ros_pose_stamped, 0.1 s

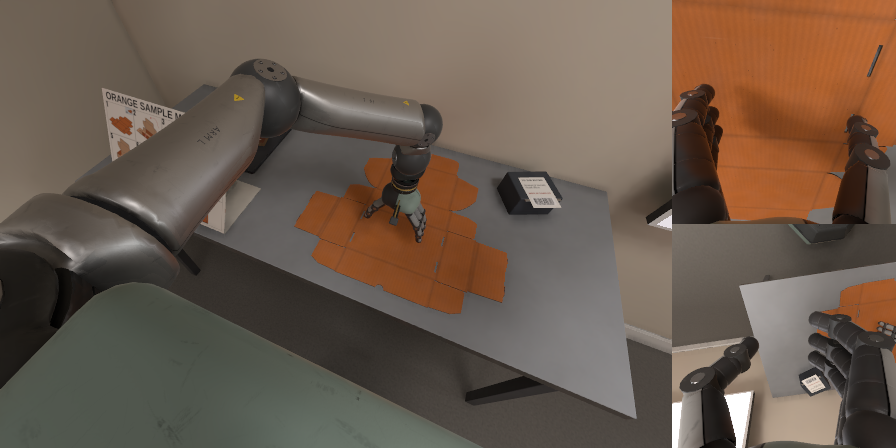R 386 -377 376, 3 6 -100, 5 100 6, 50, tips 0 -35 145, 23 33 147, 0 33 147, -23 33 147. L 603 72 57, 1 -1 -100, -1 100 -1, 126, tips 0 76 145, 23 -74 147, 0 -74 147, -23 -74 147. Base. Head 24 54. Camera 121 28 691, 53 24 -81, 41 -91 0
right_pose: {position: {x: 0.3858, y: -0.3767, z: 0.3759}, orientation: {x: 0.026, y: 0.999, z: 0.029, w: 0.014}}
right_gripper: {position: 0.0503}
right_thumb: {thumb_x: 0.0000, thumb_y: -0.0353, thumb_z: 0.1448}
right_index: {index_x: 0.0230, index_y: 0.0327, index_z: 0.1465}
right_middle: {middle_x: 0.0000, middle_y: 0.0327, middle_z: 0.1465}
right_ring: {ring_x: -0.0230, ring_y: 0.0327, ring_z: 0.1465}
left_pose: {position: {x: 0.6026, y: 0.0718, z: 0.0566}, orientation: {x: -0.004, y: 1.000, z: -0.006, w: 0.004}}
left_gripper: {position: 0.1261}
left_thumb: {thumb_x: 0.0000, thumb_y: 0.0757, thumb_z: 0.1449}
left_index: {index_x: 0.0230, index_y: -0.0740, index_z: 0.1466}
left_middle: {middle_x: 0.0000, middle_y: -0.0740, middle_z: 0.1466}
left_ring: {ring_x: -0.0230, ring_y: -0.0740, ring_z: 0.1466}
base: {forward: 0.0000, left: 0.0000, turn_left: 0.000}
head: {pan: 0.420, tilt: 0.949}

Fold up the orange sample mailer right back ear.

right_pose: {position: {x: 0.3906, y: -0.3867, z: 0.3725}, orientation: {x: 0.059, y: 0.996, z: 0.063, w: 0.030}}
right_thumb: {thumb_x: 0.0000, thumb_y: -0.0349, thumb_z: 0.1447}
right_index: {index_x: 0.0230, index_y: 0.0331, index_z: 0.1466}
right_middle: {middle_x: 0.0000, middle_y: 0.0331, middle_z: 0.1466}
right_ring: {ring_x: -0.0230, ring_y: 0.0331, ring_z: 0.1466}
left_pose: {position: {x: 0.6026, y: 0.0717, z: 0.0565}, orientation: {x: -0.004, y: 1.000, z: -0.006, w: 0.004}}
base: {forward: -0.0001, left: -0.0001, turn_left: 0.000}
head: {pan: 0.418, tilt: 0.950}
